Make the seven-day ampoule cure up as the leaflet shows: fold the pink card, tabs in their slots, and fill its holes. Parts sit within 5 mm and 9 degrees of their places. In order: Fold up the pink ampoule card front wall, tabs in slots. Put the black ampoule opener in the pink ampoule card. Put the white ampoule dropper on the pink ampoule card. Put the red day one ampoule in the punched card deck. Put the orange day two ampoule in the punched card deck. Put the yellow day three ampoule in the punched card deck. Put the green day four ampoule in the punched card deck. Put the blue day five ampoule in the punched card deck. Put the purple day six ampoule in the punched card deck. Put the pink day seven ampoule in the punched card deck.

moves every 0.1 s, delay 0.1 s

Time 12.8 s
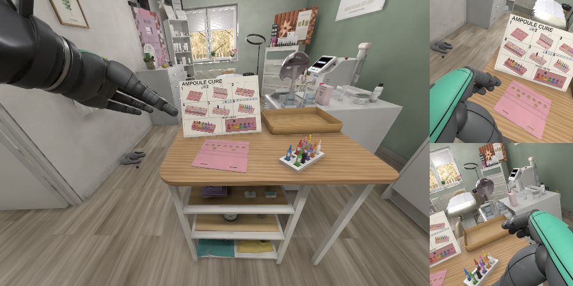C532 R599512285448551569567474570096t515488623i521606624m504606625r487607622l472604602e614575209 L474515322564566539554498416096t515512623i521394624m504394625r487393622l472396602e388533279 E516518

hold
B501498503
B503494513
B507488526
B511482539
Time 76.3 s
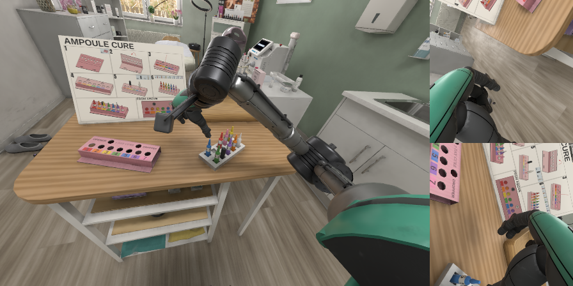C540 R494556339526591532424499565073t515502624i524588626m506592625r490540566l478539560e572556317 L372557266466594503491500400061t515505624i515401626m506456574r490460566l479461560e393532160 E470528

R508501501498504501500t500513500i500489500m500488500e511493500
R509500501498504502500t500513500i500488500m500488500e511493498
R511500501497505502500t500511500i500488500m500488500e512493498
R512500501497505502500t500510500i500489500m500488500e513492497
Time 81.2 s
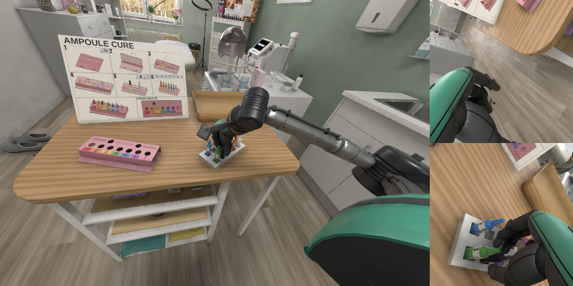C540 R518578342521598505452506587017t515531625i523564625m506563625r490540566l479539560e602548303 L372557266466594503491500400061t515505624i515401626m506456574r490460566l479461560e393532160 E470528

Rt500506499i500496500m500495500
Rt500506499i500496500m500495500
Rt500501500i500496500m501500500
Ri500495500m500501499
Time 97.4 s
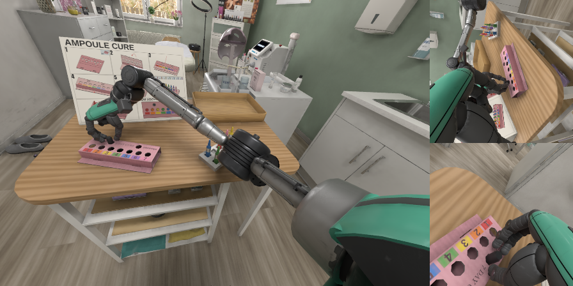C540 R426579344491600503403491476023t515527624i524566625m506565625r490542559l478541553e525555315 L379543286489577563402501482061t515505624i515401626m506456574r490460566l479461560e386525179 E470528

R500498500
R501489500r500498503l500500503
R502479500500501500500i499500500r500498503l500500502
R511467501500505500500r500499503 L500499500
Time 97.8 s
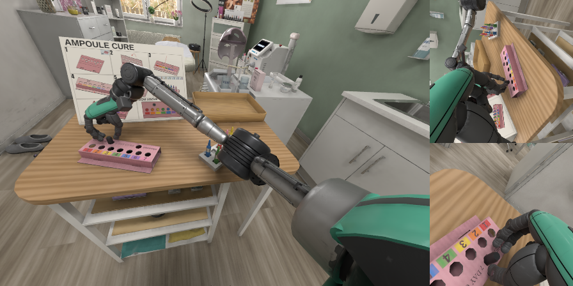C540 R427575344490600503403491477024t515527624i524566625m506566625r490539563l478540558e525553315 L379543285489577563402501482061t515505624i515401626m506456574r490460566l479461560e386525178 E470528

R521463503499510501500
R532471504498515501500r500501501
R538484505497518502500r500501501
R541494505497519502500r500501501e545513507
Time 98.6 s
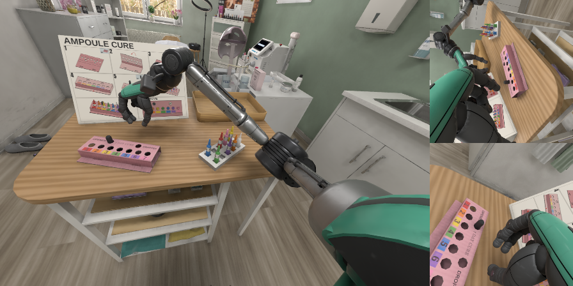C540 R455563348488599503404487524024t515527624i523566625m506566625r490540566l478539559e554559319 L379542285489577563402501482061t515505624i515401626m506456574r490460566l479461560e385525179 E470528

R541500505497519502500
R541500505498519502500
R541500505498520501500
R541500505497520501500
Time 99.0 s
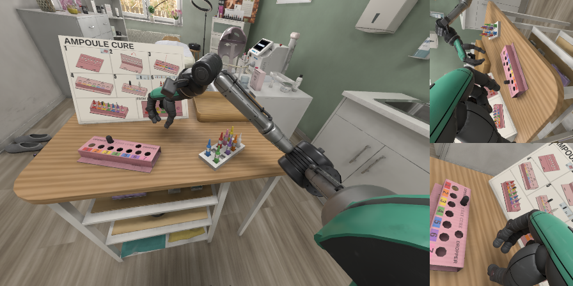C540 R472563350486599504415485550024t515527624i523566625m506566625r490540566l478539559e570561316 L379542285489577563402501482061t515505624i515401626m506456574r490460566l479461560e385525179 E470528

R541500505497519501500
R542500505497519502500
R542500505498520502500
R541500505498520501500
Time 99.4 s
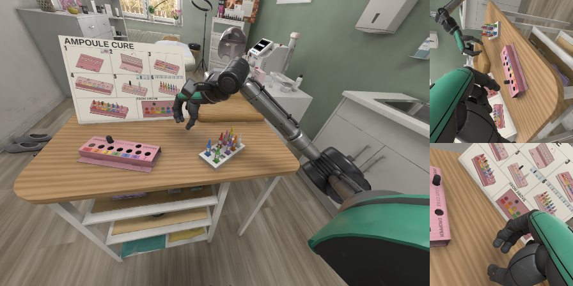C540 R489563353484599505433485572024t515527624i523566625m506566625r490540566l478539559e585560311 L379542285489577563402501482061t515505624i515401626m506456574r490460566l479461560e385525179 E470528

R541499505498520501500
R541500504497519501500
R541500505497519502500e533480482
R541500505497520502500e533475481
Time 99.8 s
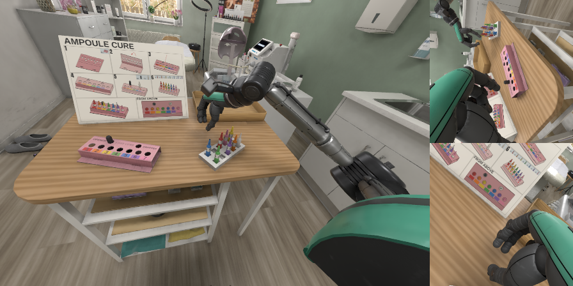C540 R505563355483598506456487589024t515527624i523566625m506566625r490540566l478539559e598554304 L379542285489577563402501482061t515505624i515401626m506456574r490460566l479461560e385525179 E470528

R540500505498519501500
R534500504498516501500
R527499503498513501500
R523500502498511501500e515475486
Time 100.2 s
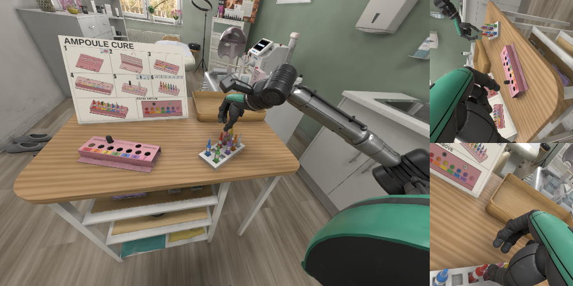C540 R519563357482598507478489597024t515527624i523566625m506566625r490540566l478539559e610542296 L379542285489577563402501482061t515505624i515401626m506456574r490460566l479461560e385525179 E470528

R524501503499512500500e510499488
R531503503498515501500e502528489
R533508504498515501500
R524516503498511501500
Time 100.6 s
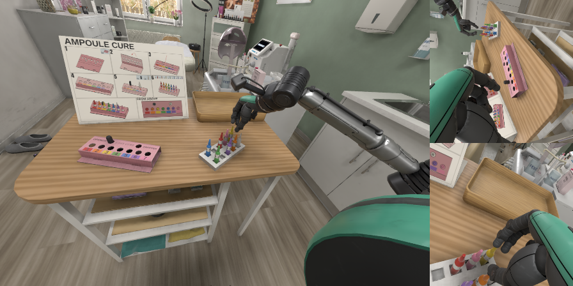C540 R531564358482598508497491600024t515527624i523566625m506566625r490540566l478539559e612549291 L379542285489577563402501482061t515505624i515401626m506456574r490460566l479461560e385525179 E470528

R512517501499506500500
R504510500
hold
hold
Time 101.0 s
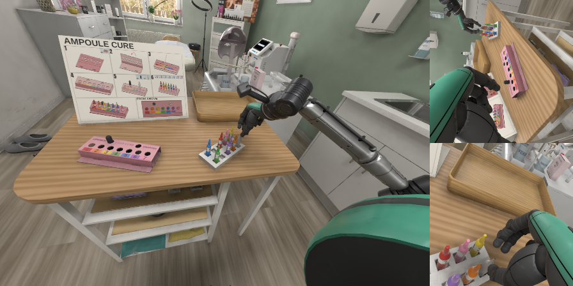C540 R534569359482598509502492600024t515527624i523566625m506566625r490540566l478539559e611554289 L379542285489577563402501482061t515505624i515401626m506456574r490460566l479461560e385525179 E470528

R500506500
R500512500
R499517500
R499518500
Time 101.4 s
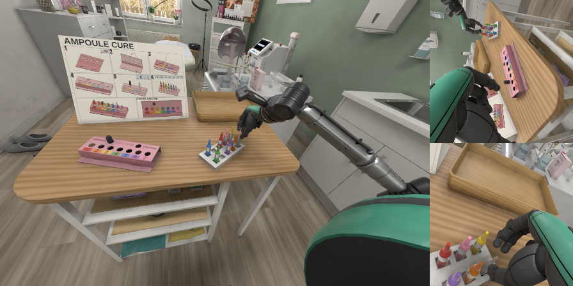C540 R534573359482598508502492600024t515527624i523566625m506566625r490540566l478539559e611556288 L379542285489577563402501482061t515505624i515401626m506456574r490460566l479461560e385525179 E470528

R500516500
R500512499
R500506499
hold
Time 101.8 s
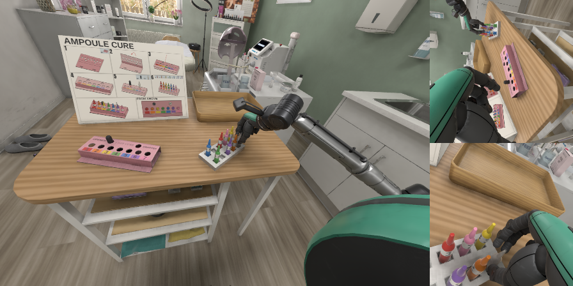C540 R534578359482598508502492600024t515527624i523566625m506566625r490540566l478539559e611558286 L379542285489577563402501482061t515505624i515401626m506456574r490460566l479461560e385525179 E470528

hold
Rt500502500i500499500m500498500
Rt500505500i500496500m500496500
Rm500496500
Rt500504500i500496500m500496500
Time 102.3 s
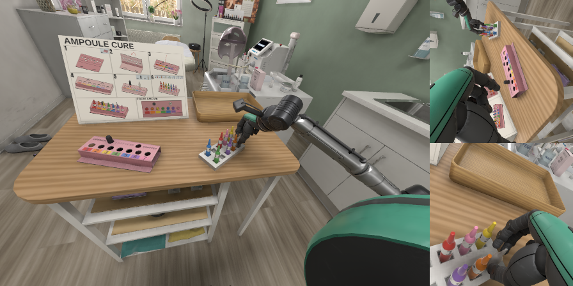C540 R534578359482598508502492600017t515531624i523563625m506562625r490540566l478539559e611558286 L379542285489577563402501482061t515505624i515401626m506456574r490460566l479461560e385525179 E470528

Rt500504500i500496500m500496500
Rt500504500i500496500m500496500
Rt500502500i500496500m500495500
Rt499499500i500496500m500501500
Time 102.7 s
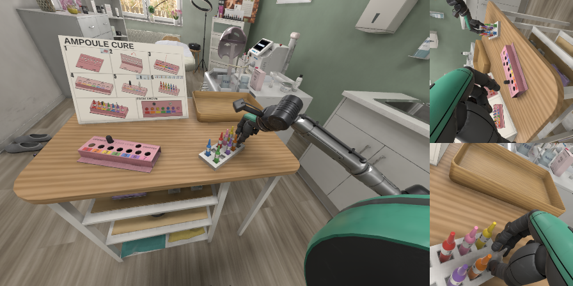C540 R534578359482598509502492600010t516533625i523559625m507559626r490540566l478539559e611558286 L379542285489577563402501482061t515505624i515401626m506456574r490460566l479461560e385525179 E470528

Ri500495500
Rt500506499i500500499m500497499
Rt501512497i499499499m500494498r500500497l501500498
Rt501508498i500501499m500496499
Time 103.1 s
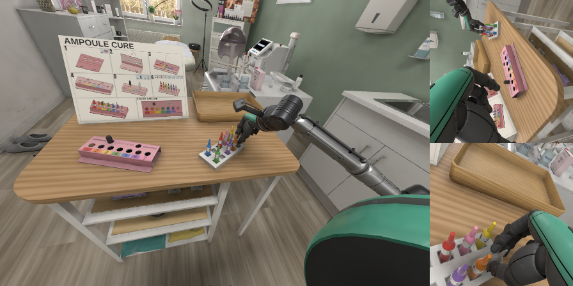C540 R534578359482598508502492600009t515534625i524558625m507559625r490540565l479539559e611558286 L379542285489577563402501482061t515505624i515401626m506456574r490460566l479461560e385525179 E470528

Rt501507498i500498499r500500497l501500497
Rt501507498i499496499m499495498r500500497e497506500
Rt500508498r500500497l500500498e493515499
Rr500500497l500500498e490520499
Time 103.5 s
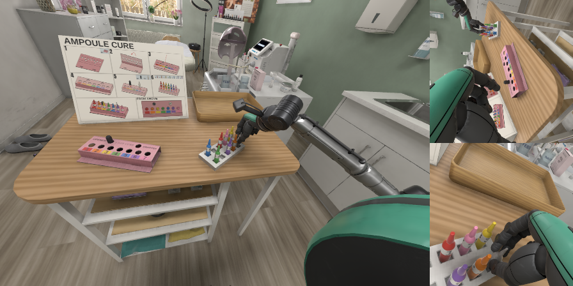C540 R534578359482598509502492600009t516535624i523558625m506559625r490540561l479539556e610561286 L379542285489577563402501482061t515505624i515401626m506456574r490460566l479461560e385525179 E470528

R500495500r500500497l500500498
R500487500l500501498
R501476500i500497499r500501498l500501498
R500469500
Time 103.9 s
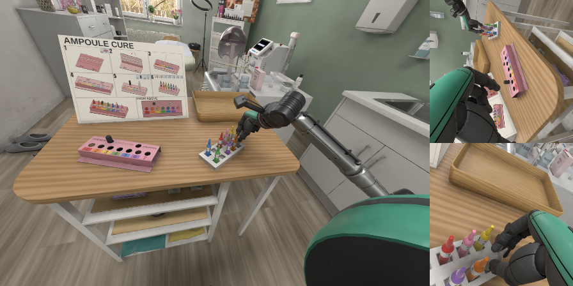C540 R534573359482598509502492600009t516535625i523558625m506559625r491540559l479540553e608562287 L380542285489577563402501482061t515505624i515401626m506456574r490460566l479461560e385525179 E470528

R495461499500499500500
R488455497r499501499l500501499e498466524
R479462496500498500500e495462525
R472479495500498499500t500509497i499496499m500494498e491472523
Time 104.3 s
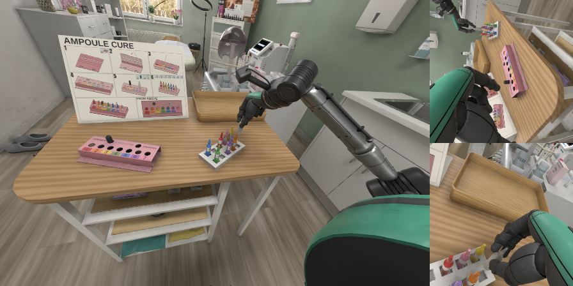C540 R529557358483598508501492600008t516535625i524558625m506559625r490541557l478541552e607550296 L380542285489577563402501482061t515505624i515401626m506456574r490460566l479461560e385525179 E470528

R467492494499497500500t500510496r500501499e478496525
R459496493499496500500t500511496i499495498m500493497
R451498491499495500500t500510497i499496498m500494497r500501499
R445498490500495499500t500507498i499497499m500495498r500501499
